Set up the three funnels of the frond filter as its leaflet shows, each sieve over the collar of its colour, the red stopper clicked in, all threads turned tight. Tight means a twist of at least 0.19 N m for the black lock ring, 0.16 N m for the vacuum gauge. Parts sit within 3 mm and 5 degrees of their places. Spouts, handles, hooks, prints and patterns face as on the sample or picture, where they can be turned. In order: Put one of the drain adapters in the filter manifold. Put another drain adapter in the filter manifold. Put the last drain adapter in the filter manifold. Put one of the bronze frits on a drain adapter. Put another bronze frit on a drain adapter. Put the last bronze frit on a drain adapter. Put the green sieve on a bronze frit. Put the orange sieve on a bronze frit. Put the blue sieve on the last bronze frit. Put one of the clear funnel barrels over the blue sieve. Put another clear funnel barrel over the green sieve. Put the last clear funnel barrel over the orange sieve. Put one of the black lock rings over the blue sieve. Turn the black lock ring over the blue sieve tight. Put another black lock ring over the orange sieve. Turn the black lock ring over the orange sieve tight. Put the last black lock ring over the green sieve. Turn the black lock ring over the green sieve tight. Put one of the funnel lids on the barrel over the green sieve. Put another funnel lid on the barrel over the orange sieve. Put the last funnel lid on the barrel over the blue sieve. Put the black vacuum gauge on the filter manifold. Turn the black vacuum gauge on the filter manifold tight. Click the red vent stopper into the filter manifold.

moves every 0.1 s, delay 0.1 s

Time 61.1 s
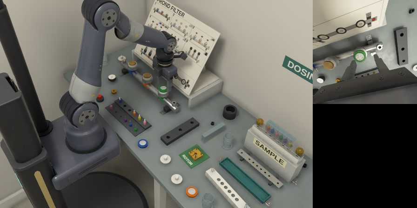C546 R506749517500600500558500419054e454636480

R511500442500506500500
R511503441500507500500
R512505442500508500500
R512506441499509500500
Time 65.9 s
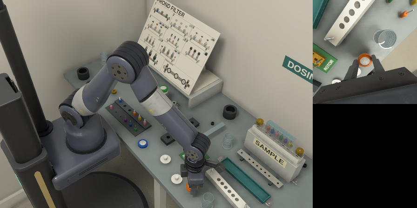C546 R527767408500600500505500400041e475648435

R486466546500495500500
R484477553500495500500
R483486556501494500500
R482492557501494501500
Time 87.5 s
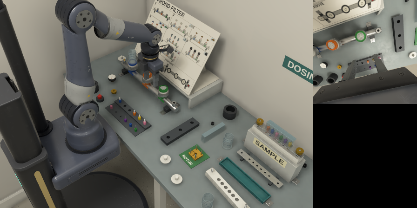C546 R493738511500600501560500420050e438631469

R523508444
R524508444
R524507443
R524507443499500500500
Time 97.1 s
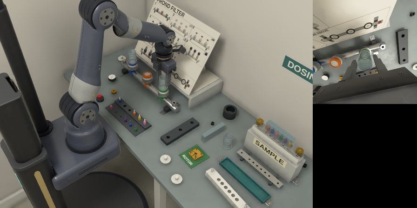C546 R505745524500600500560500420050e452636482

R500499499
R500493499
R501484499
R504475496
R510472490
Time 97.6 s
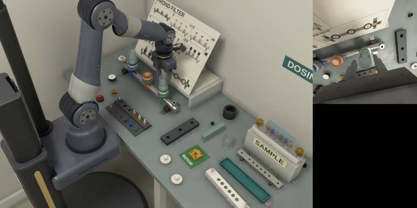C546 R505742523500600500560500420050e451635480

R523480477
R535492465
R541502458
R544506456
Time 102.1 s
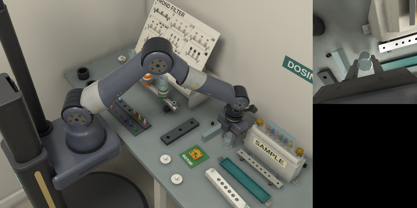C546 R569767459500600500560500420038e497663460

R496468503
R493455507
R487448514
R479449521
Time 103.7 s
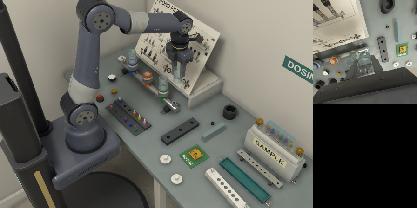C546 R517724515500600499560499420038e451634475

R457493545
R457498545
R459507544
R462517542
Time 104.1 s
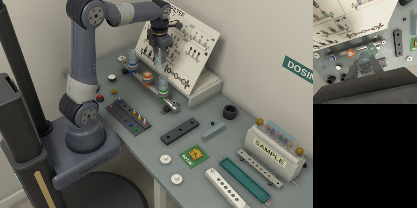C546 R499722534500600499560499420038e444633478

R470530532
R481538520501500500500
R490533510
R496522504
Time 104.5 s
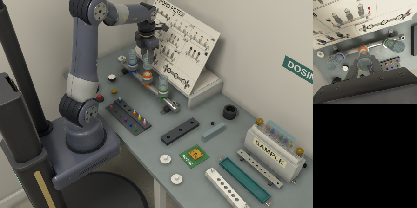C546 R487737547500600499560500420038e445636488

R500509500
hold
hold
R500500499
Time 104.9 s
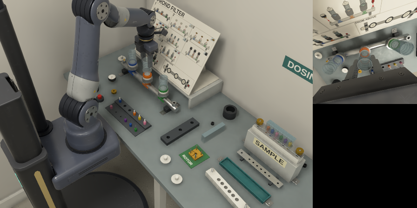C546 R487739548500600500560500420038e446636489

hold
R500505499
R500510499
R500512499
R500510500
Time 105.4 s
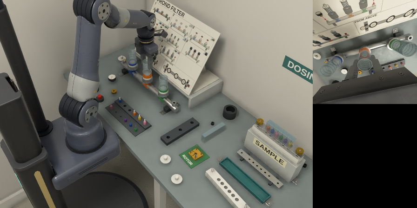C546 R487742547500600500560500420038e447637490

R500506500
R500503499
R500501499
hold
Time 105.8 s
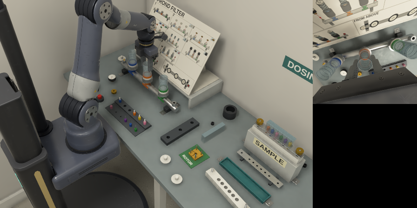C546 R487745548500600500560500420038e448638491

R500500499
hold
R500500499500500500533
hold
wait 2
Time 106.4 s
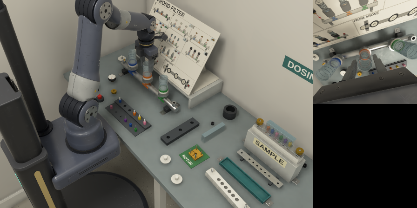C546 R487745548500600500560500420057e448638491

hold
hold
R500498499
R500493499
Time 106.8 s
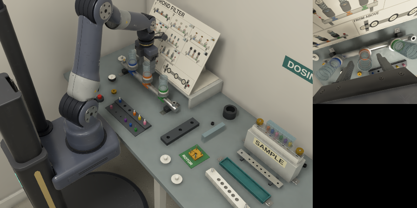C546 R487745548500600500560500420071e448638491

R500485499
R496476499500499500500
R489472499500497500500
R472481499500493500500
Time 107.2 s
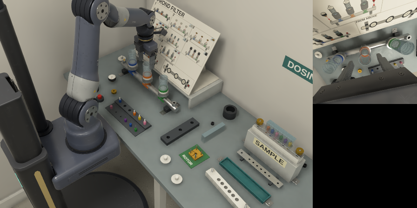C546 R485736548500600500562500421071e444635487

R456496500500489500500
R447508500500486500500
R443515500500484500500
R443518502500482500500
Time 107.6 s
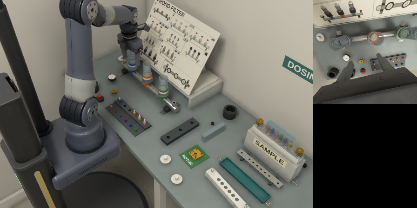C546 R463738548501600500576499435071e436633483

R444520505500480501500
R446520510500479501500
R447520515500479501500
R447520521500478501500
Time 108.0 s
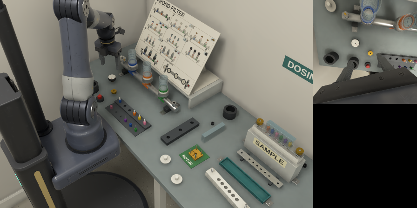C546 R439747553501600499592499462071e430634489

R450519524501479501500
R452520527501480501500
R453521529500481501500
R458521528500483501500
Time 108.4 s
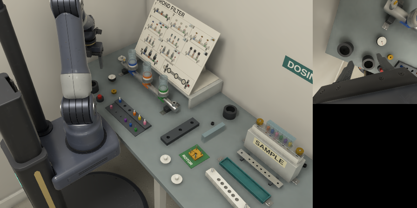C546 R418756565500600499600499491071e423640503

R465520523501485501500
R477517515501488500500
R488513508500491500500
R495507503500495501500
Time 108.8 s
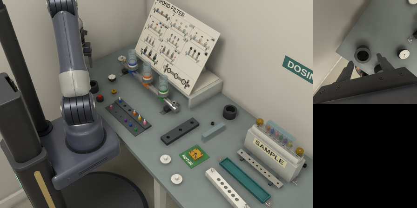C546 R407763572501600500600499509071e418645511

hold
hold
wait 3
R502500499
hold
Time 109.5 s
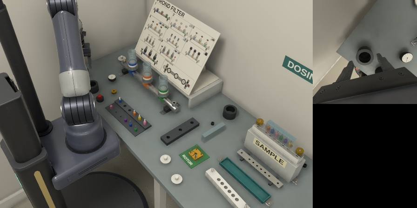C546 R406764573500600500599500511071e417647513

hold
hold
R500505499
R499512499
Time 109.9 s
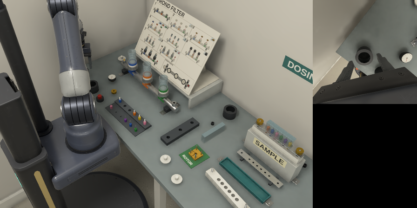C546 R407764573500600500599500511071e417647513

R499516499
R499516499
R500512499
R500507499
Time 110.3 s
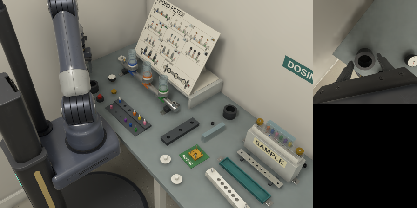C546 R406771573500600500599500511071e417649517

hold
hold
hold
R501500500500499500479
hold
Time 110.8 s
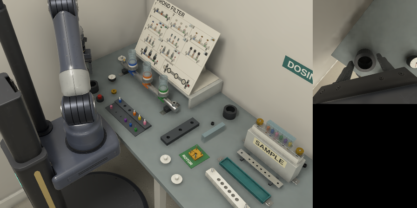C546 R406772573500600500599500511071e416650518

hold
R500499499
hold
hold
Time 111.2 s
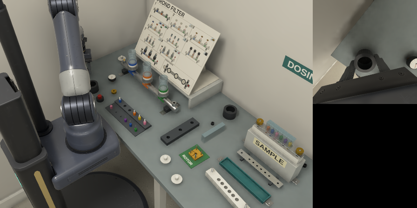C546 R406772573500600500599500512057e416650518

R501496499
R501489499
R501478499500499500500
R502466500500497500500
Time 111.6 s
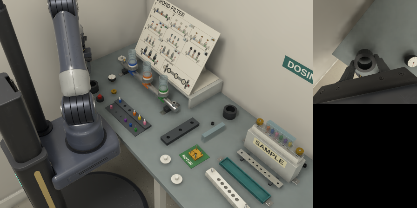C546 R406769572500600500599500512057e417649517

R508460499500490500500
R517459499500481500500
R526462500500474500500
R534467500500468500500
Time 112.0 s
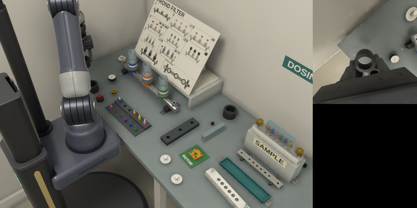C546 R412752572500600500595500533057e420643507

R539472499500462499500
R542476499500458499500
R544479499499454500500
R546482499499451500500
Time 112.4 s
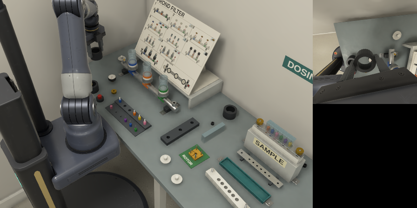C546 R429741572500600500560500580057e426639500

R546484499500451499500
R547484499500451499500
R546485499500452500500
R546486499500454500500
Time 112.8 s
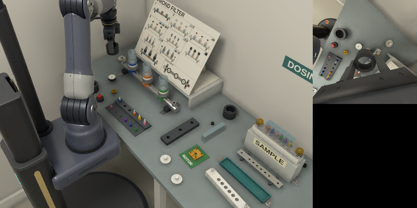C546 R449734572500600500492500600057e433638498

R543488499500457500500
R537492499500462500500
R528497499500468499500
R517501499500474499500
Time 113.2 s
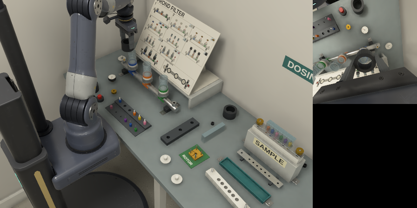C546 R466729572500600500436500577057e439639498

R508502499500482500500
hold
hold
hold
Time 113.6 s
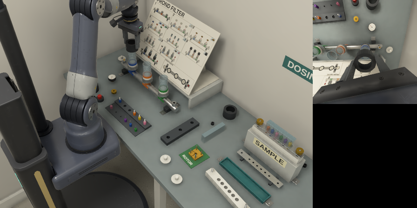C546 R470730572500600500422500562057e441639499

hold
hold
hold
R499499498
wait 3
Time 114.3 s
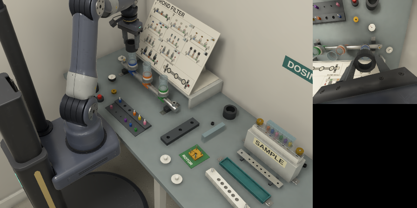C546 R469730571500600500422500562057e441639499

R500506500
R499513500
R499518499
R499520499
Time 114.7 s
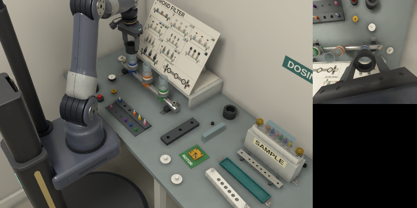C546 R469734572500600500422500562057e441640500

R500517499
R500513499
R500507498
hold
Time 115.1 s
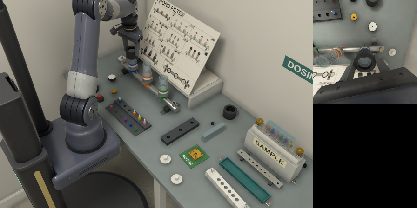C546 R469741572500600500422500562057e442641503

hold
hold
R501500500
R501502500
R501503499
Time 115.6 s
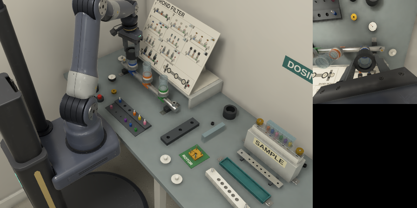C546 R469742572500600500422500562057e443642503

R500503498
R500502499
R500502499
hold
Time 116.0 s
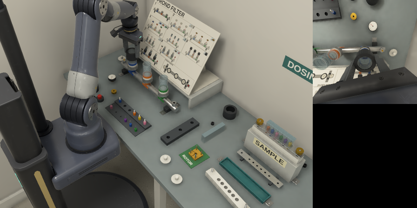C546 R469743572500600500422500562057e443642504

hold
R500500499
hold
R500500499
R500504498
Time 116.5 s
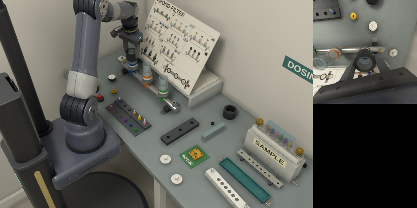C546 R469744572500600500422500562057e443642504

R500510498
R499514498
R499516498
R499515499
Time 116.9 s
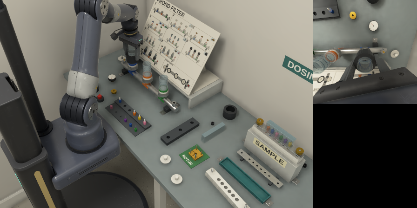C546 R469749571500600500422500562057e444644506

R500512499
R500508498
R500505498
R500504499
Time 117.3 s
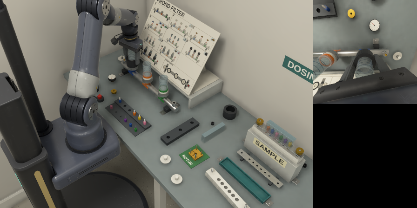C546 R469754571500600500422500562057e444645508

R500502499500501500500
R499501499500509500500
R499501499501520500500
R499501499501535500500
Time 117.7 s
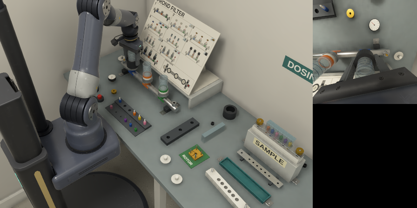C546 R469754571500600500425500566057e445645508

R499501499501547500500
R499501499501552500500
R499501499501553500500
R499501499501553499500
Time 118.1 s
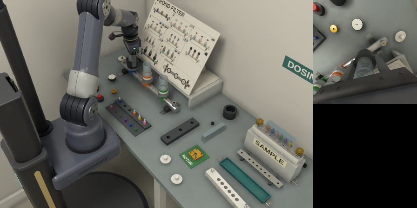C546 R469754571500600500479500598057e445645508

R500501498501553499500
R499501498501553500500
R499501498501553500500
R499501498501552499500
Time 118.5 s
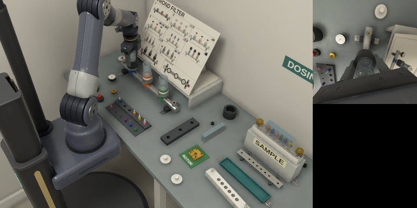C546 R469755572500600500563500578057e445645508

R499501498501553499500
R499501498501554499500
R499501498501554499500
R499501498501553499500
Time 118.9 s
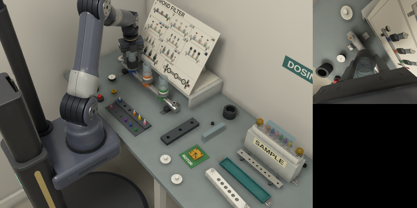C546 R469755572500600500598500520057e445645508

R499501497501553499500
R499501497500553499500
R498501497500552499500
R498501498500553499500
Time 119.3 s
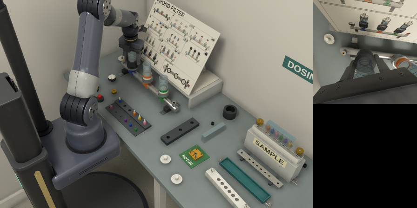C546 R469755572500600501583500444057e445645508

R498501498500554500500
R498501498500553500500
R498501498500554500500
R498501498500554500500
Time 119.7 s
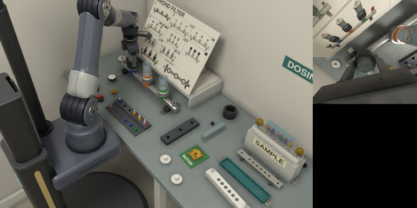C546 R469755571500600500509500400057e445645508

R498501498500553500500
R498500498501553500500
R498500499501553500500
R498500499501553500500
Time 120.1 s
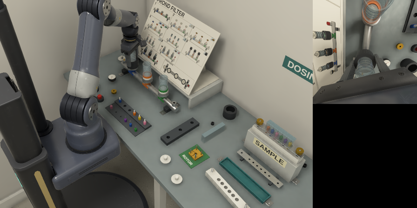C546 R469755571500600500443500418057e445645508

R498500499501552500500
R498500499501553500500
R498500499501549499500
R499500499501532499500
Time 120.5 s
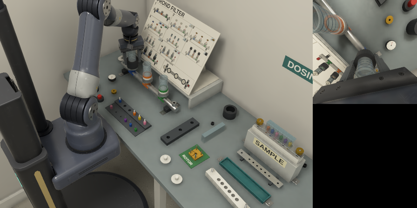C546 R469755571500600500402500482057e445645508

hold
R499500499
hold
R500499499500500500500
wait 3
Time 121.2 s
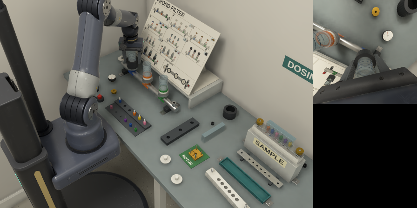C546 R469755571500600500400500510057e445645508

R499500499500495499510
R499500499500486499509
R499500499500470500500
R500500499500455500500
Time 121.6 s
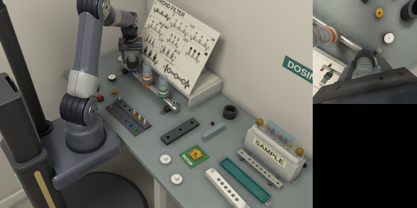C546 R469755571500600500401500486066e445645508

R500499499500448500500
R500499499500446500500
R500499499500447500500
R501500498499447500500
